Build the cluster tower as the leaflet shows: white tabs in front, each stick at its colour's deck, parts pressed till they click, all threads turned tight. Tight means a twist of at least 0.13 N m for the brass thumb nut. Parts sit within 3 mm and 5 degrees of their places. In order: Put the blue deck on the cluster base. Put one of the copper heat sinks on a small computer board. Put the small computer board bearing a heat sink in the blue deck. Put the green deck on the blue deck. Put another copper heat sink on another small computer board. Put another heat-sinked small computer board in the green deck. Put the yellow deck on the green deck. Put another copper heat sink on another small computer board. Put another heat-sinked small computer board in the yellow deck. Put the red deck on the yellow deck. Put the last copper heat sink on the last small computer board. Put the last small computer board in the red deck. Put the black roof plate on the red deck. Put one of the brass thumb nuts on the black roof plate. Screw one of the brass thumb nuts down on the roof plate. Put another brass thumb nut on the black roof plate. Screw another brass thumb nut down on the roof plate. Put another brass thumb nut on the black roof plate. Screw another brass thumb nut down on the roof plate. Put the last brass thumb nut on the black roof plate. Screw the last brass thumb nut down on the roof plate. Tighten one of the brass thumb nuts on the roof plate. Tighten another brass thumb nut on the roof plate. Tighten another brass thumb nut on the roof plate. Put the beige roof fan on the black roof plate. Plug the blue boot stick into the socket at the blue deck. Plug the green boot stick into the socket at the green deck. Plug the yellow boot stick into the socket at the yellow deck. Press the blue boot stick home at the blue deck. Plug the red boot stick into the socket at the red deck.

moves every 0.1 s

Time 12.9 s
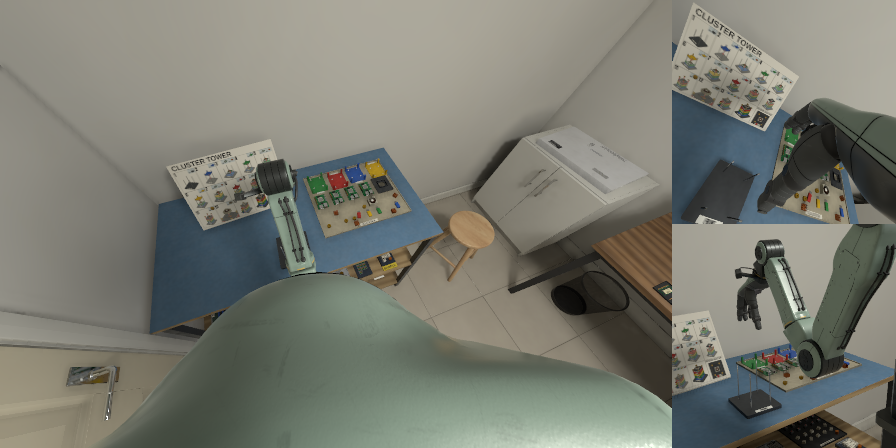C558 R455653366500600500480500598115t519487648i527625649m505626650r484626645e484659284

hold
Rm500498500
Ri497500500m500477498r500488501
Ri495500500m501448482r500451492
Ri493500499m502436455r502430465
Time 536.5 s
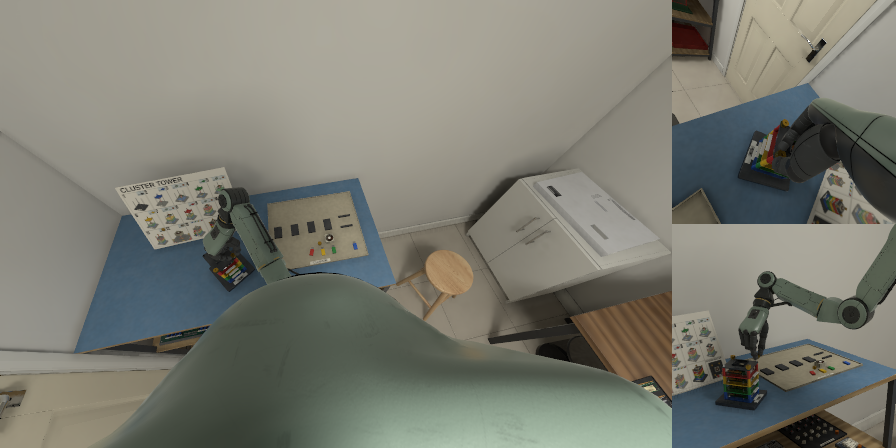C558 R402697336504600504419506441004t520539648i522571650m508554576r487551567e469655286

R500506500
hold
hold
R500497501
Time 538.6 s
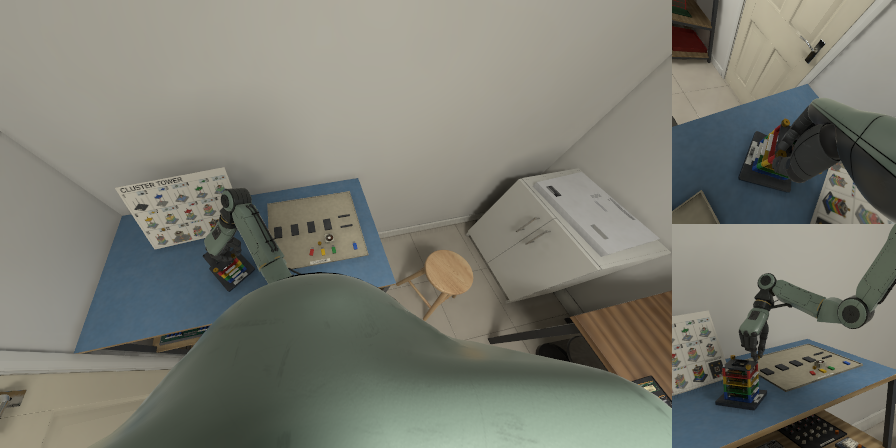C558 R402698336502600503419503442004t519540648i522571650m508554576r487551567e470655287

hold
R500496500
R500492500
R499493500
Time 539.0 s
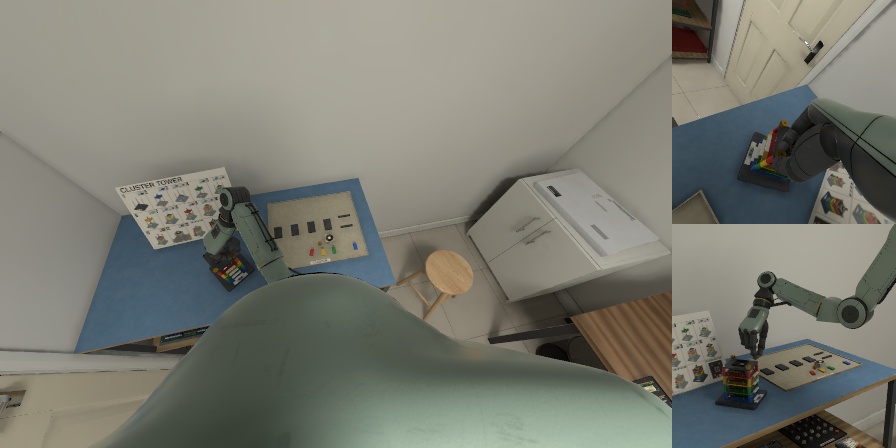C558 R402696336502600503419503442004t519540648i522571650m508554576r487551567e470655286

R500497500
hold
hold
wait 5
R500503500500499500500
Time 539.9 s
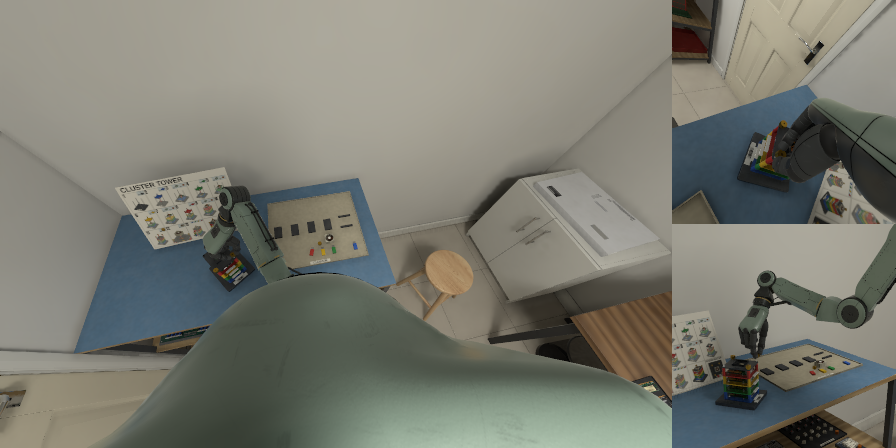C558 R402695336502600503419503442004t519540648i522571650m508554576r487551567e470654287

R500507500500499499500
R500507500
R500505500
R500503500
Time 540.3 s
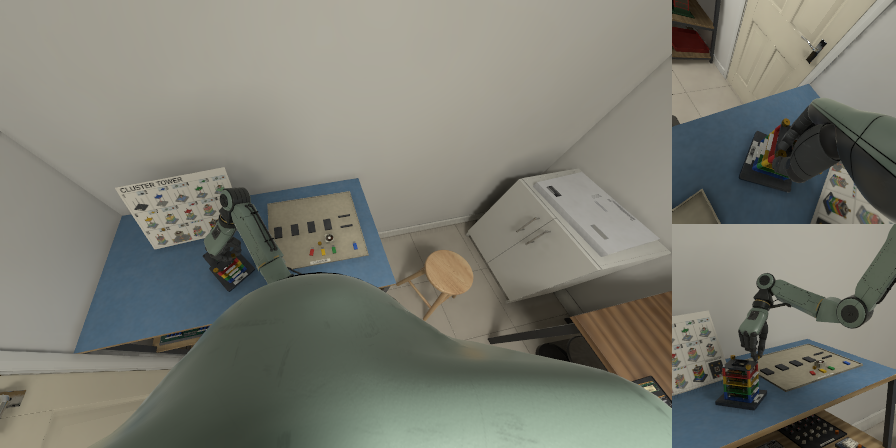C558 R402698336503600503419504441004t519540648i522571650m508554576r487551567e469654287

R500503500
hold
hold
R499497500
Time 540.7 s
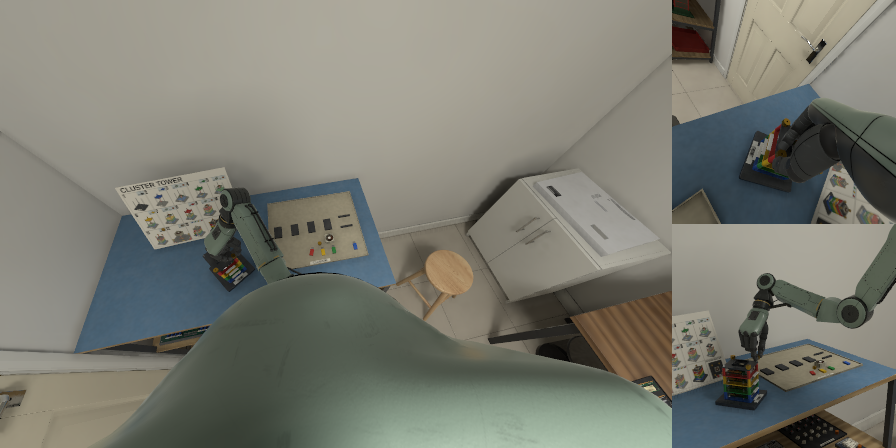C558 R402698336503600503419504441004t519540648i522571650m508554576r487551567e469654287

R500492500
R500493500
hold
R500499500
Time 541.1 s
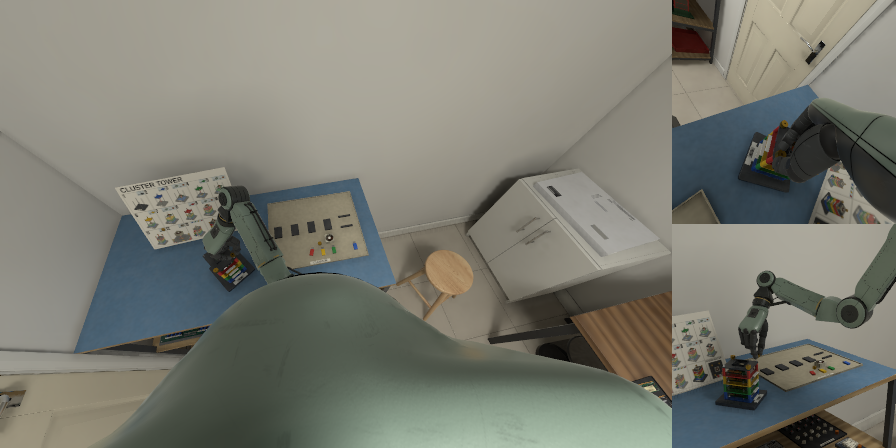C558 R403696336503600503419504441004t519540648i522571650m508554576r487551567e469654287

hold
Rt503514496i502489497
hold
hold
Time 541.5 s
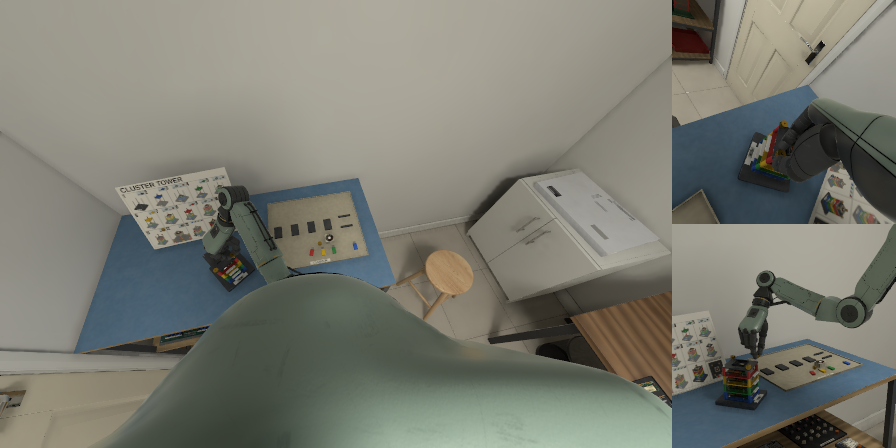C558 R403695336503600503419504441003t520541648i522572650m508554576r487551567e469654287

hold
hold
R499502500499500500500
R498504499
R498504500499500501500
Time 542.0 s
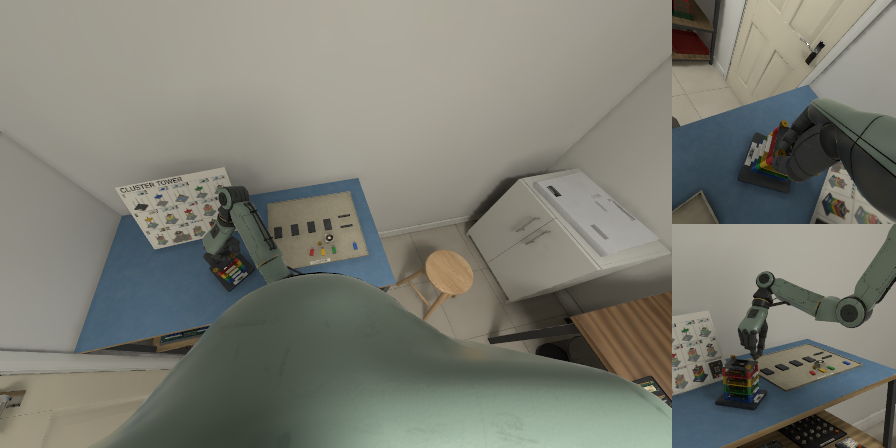C558 R402696336503600502419503441003t520541648i522572650m508554576r487551567e469654287

R500504500
R501504500500500500500
R500504499
R500503500t501512497i501487496
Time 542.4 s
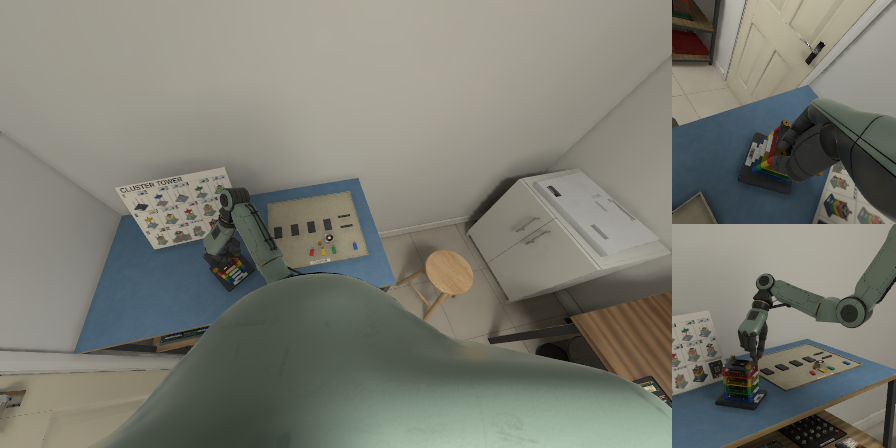C558 R402698336503600501419503441003t520541648i522572650m508554576r487551567e469654287

hold
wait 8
R500501499
R500502499
hold
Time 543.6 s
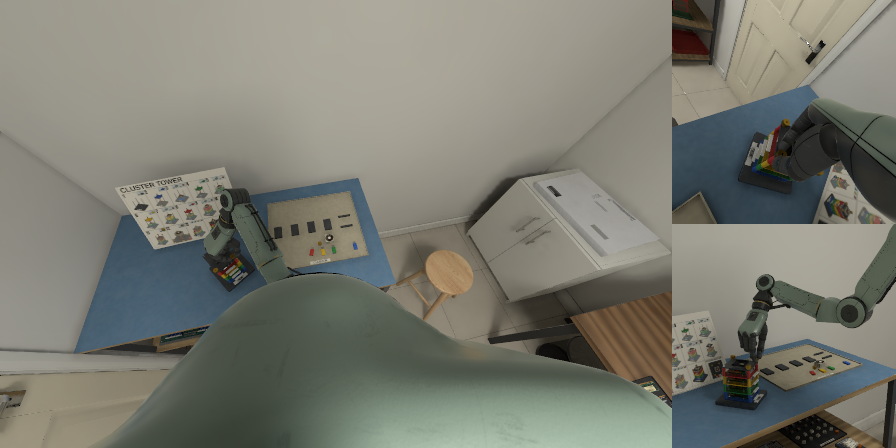C558 R402698336502600501419503441003t519541649i521572650m508554576r487551567e469654287

R500502500
hold
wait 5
R500501499500508500500t503514496i502487496
R500501499500516500500
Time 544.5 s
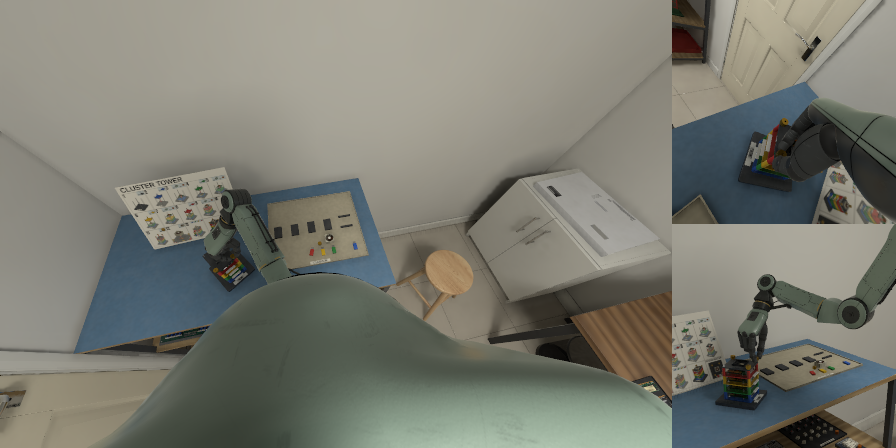C558 R402698336503600501415503448003t519541649i521571650m508554576r487551567e470655286

R500501499500518500500
R500501499500518500500
R500501499500518500500
R499501500500519500500
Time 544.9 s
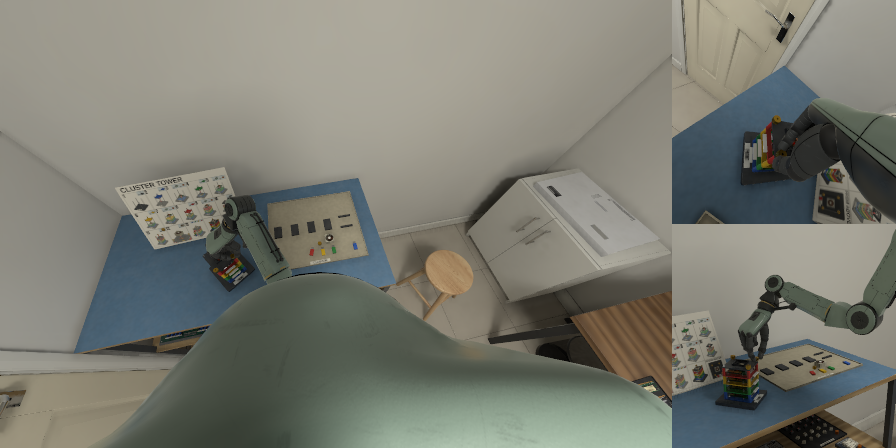C558 R402698336503600500404503473003t519541649i521572650m508554576r487551567e474659280

R499501500500519500500
R500501499500518500500
R500501499500518500500
R500501500500519500500
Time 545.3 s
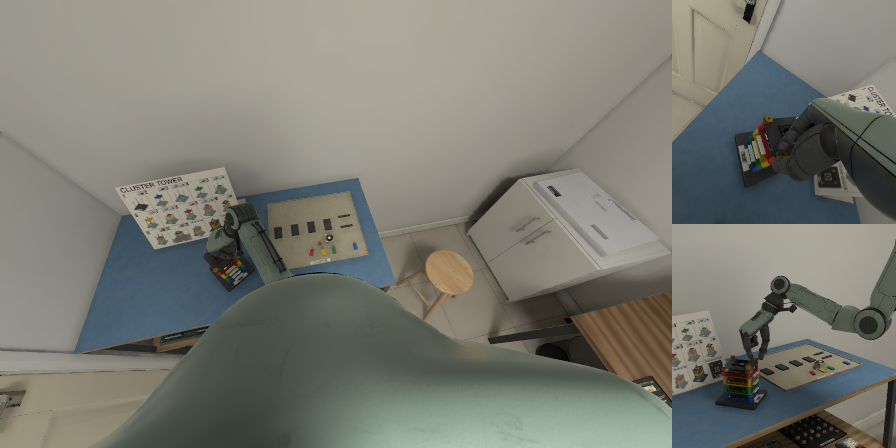C558 R402698336503600499400503501003t519541649i521571650m508554576r487551567e477661274

R500501500501519501500
R500501499501518500500
R500501499500518500500
R500501500500517500500t502510497i501490497
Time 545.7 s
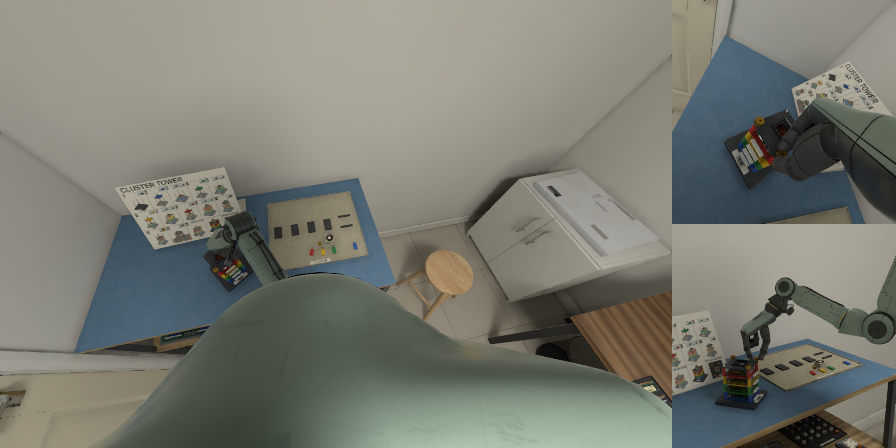C558 R401698336502600498404503528003t519541649i521572650m508554576r487551567e480664268

R500500501501511501500t501503499i501497499
R501500501502502502500t500499500i500501500
R501500501502485502500
R500501501501471501500t500499500
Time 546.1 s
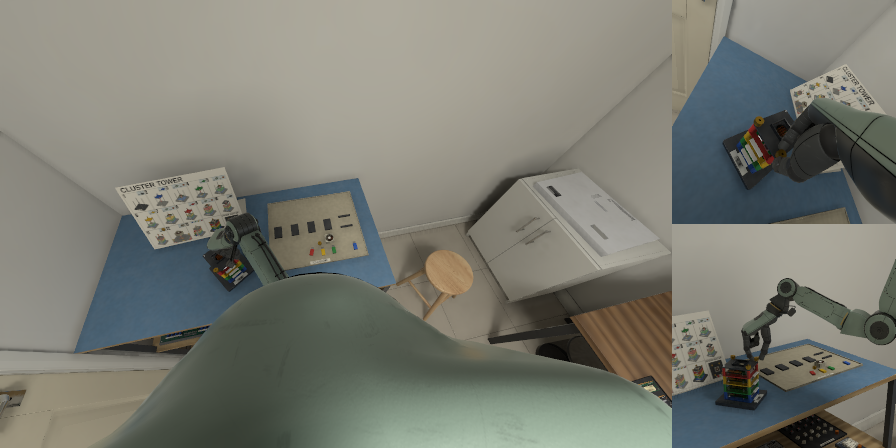C558 R402698336500600501402500519006t519539649i521574651m508554576r487551567e481664267

R500501501500464500500i500501500
R500500501499462499500t500503499i500497499m499498514r500497512
R500499501499462499500t501508498i501492498m499498512r500497511
R500499500499464500500t502513496i502487496m500500505r500499505
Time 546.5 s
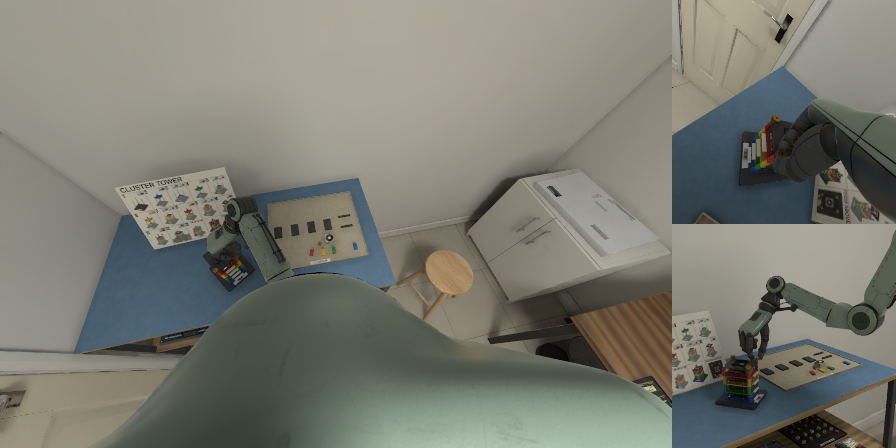C558 R402699336500600501407501464003t520540648i521573650m508552587r487548577e475659279

R500499500499478500500t501514496i502485495m500500496r500500497
R500499500499496500500
R500499499500517500500m500500496r500500497
R500499499500534500500m500500496r500501497
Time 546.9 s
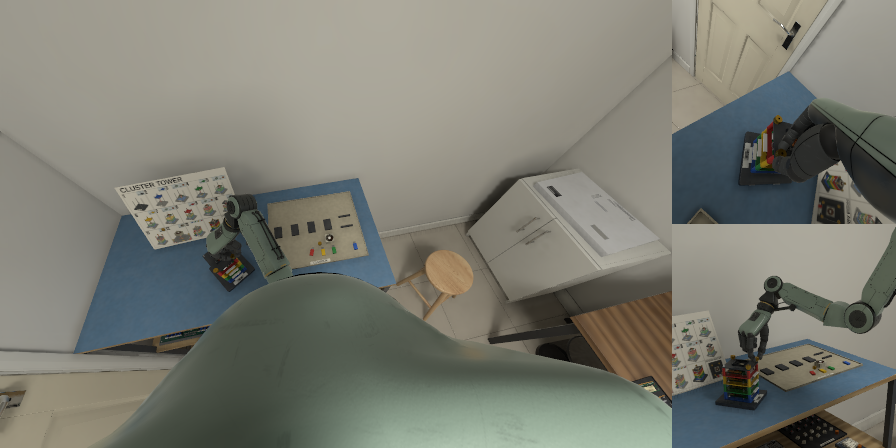C558 R402699336501600500405501469002t519541648i521572650m508552581r487549573e474658281

R500499500500540500500t501514496i502487496r500501497
R500499500500539501500t502514496m500500496r500501497
R500499500501538501500
R500499500501536500500m500501498r500501498
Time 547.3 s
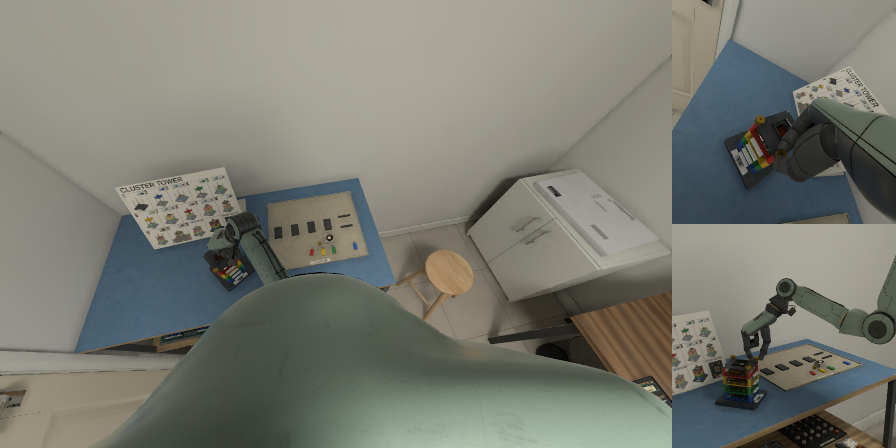C558 R402699336500600499404500528002t518541648i521572650m508552577r487550569e481664268

R500499500501534500500
R500499500501533500500m500502499r500501498
R500499500501533500500
R500499500501532500500
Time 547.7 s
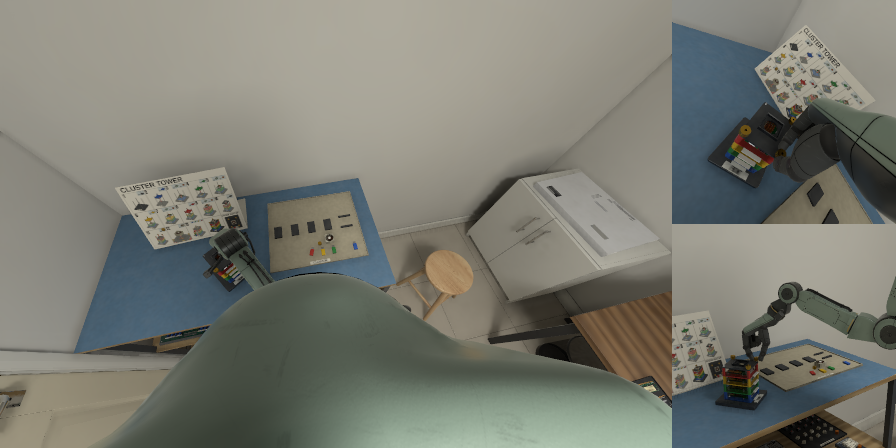C558 R402699336500600500429500571003t518541648i521572650m508554576r487551567e484666260

R500499500501531500500
R500499500500532500500
R500499500500532500500
R500499500500532500500
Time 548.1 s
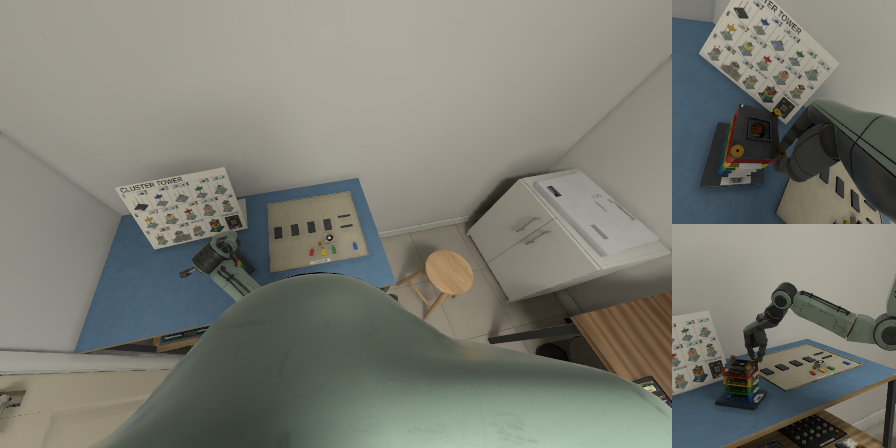C558 R402699336500600500471500596003t519541648i521572650m508554576r487551567e481666258

R500499500500534500500
R500499500500536499500
R499499500500537499500
R499499500500539499500
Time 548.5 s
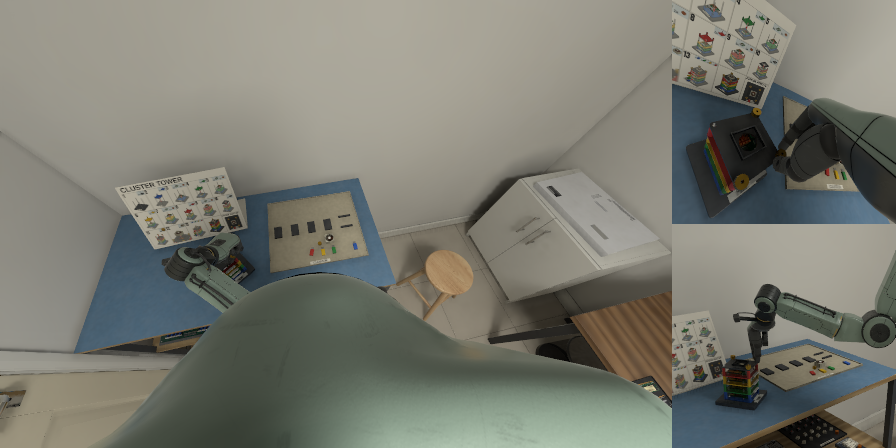C558 R402699336499600500526500597003t518541648i521572650m508554576r487551567e471663261

R500499500500541500500
R500499500500528500500t502508498i501492498
R500499500499495499500t500501500i500499500
R501499500499468499500t500499500i500501500
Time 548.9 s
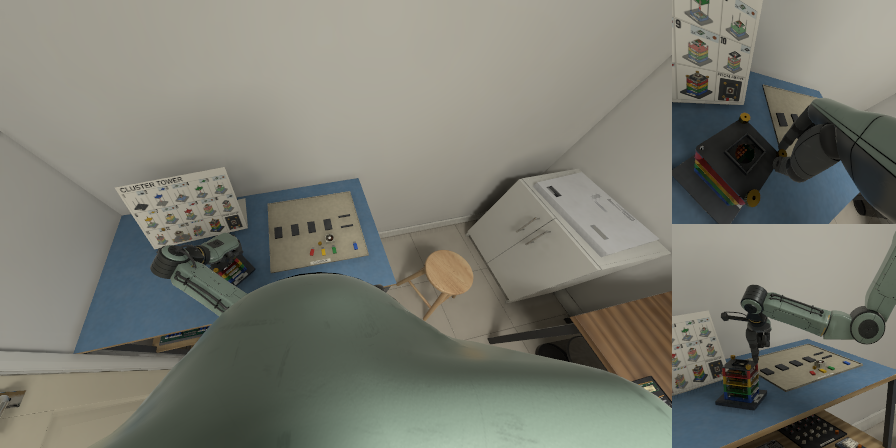C558 R402699336500600500542500591005t518540649i521573651m508554576r487551567e464660264

R501499500500460500500
R501500500500460500500t500499500
R500501500500462500500i500501500
R500501500500464501500t500497500i499504500
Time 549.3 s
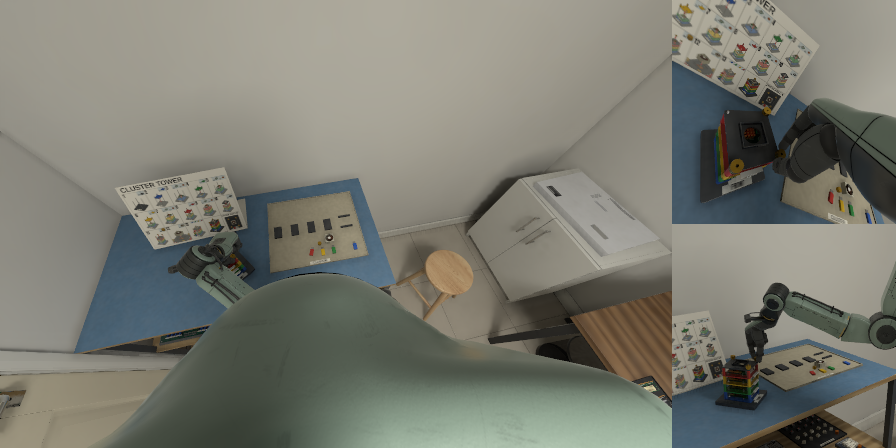C558 R401699336501600500484500599007t518538649i521574650m508554576r487551567e476664259

R500500500500465501500t500496499
R501500500500466501500i500502500
R501500500500467501500t501499500m500498504r500498505
R500500500500468501500m500499504r500497507
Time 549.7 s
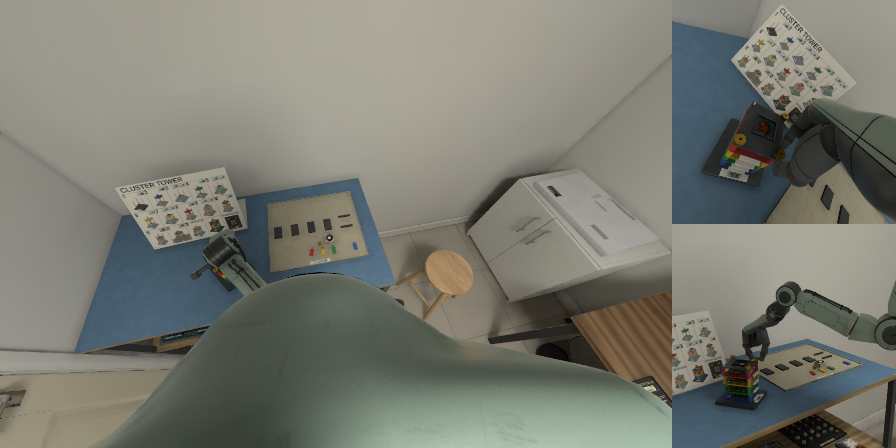C558 R401698336501600501438500578011t519535648i521577650m508553578r487550570e483666258

R500501500499468501500t501500501m500500507r500498509
R500501500499468500500m500500505r500499507
R500500500500468500500m500497506r500500505
R500500500499468501500m500498505
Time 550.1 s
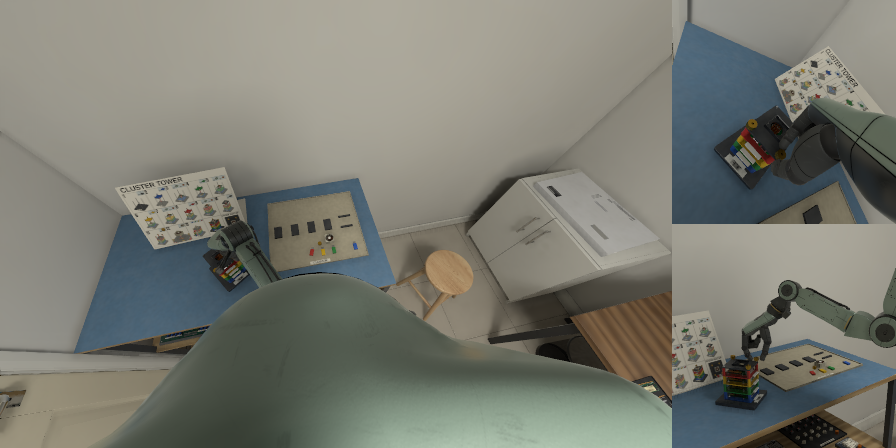C558 R402699336501600501408500540010t519535649i521577650m508551585r487548579e483665262

R501500500499466501500m500500505
R500500500499463500500m500501502
R499500500499462500500t500503500i500498500m500501502
R499500500499460500500t500506500i500494500
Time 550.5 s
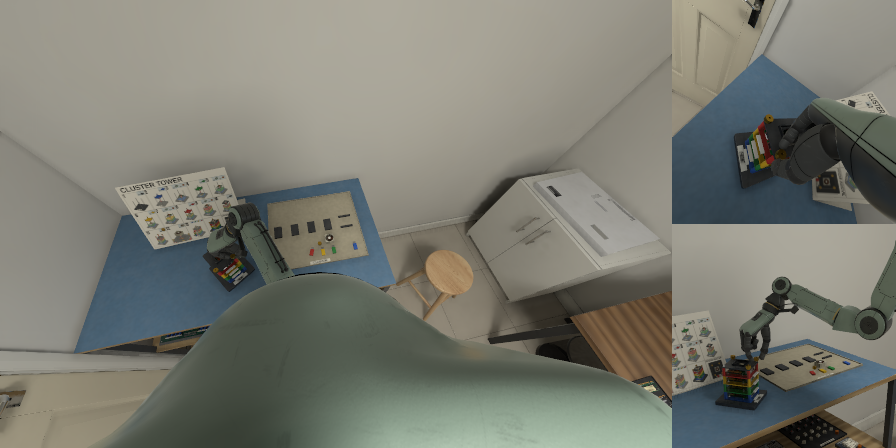C558 R402699336500600501401500485009t519536649i521576650m508552589r487548579e478662274

R500500501499458499500
R500499501499470500500t500505500i501494500
R500499500499489500500t500503499i501496499
R501500499499511499500t500508497i501491497m500500498r500500498
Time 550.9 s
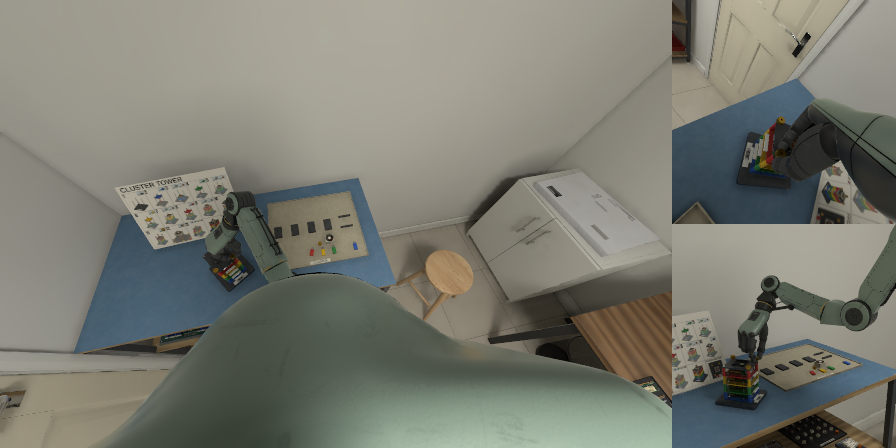C558 R402699336500600500411500454004t520539649i521572651m508552589r487548579e472656284

R501500499500530500500t501513496i502486495m500499496r500500496
R501500499500540500500t502515495i502486495
R501499499500540500500i503486495m500500496r500500496
R500500500500539500500m500500496r500500497
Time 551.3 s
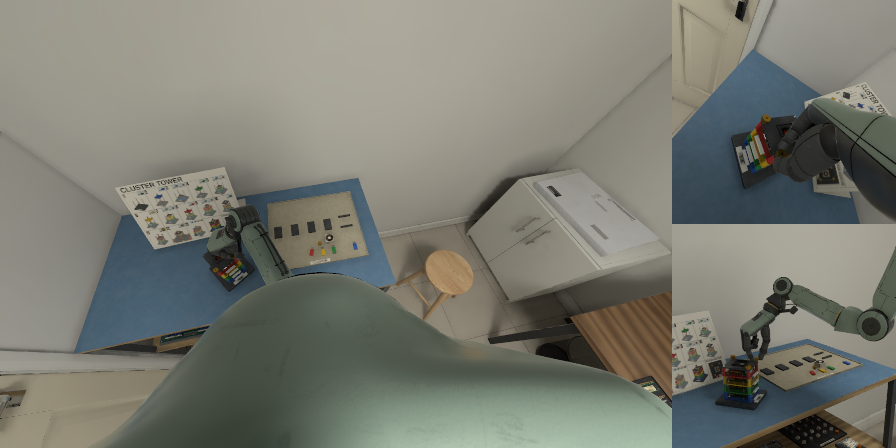C558 R402699336501600499400501509002t518541648i522572650m508552584r487548574e479662272

R500500500501538501500i502485495m500500496r500500497
R500499499501535501500t503514496m500500496r500501497
R500499499501533500500
R500499500501533500500m500500496r500501497
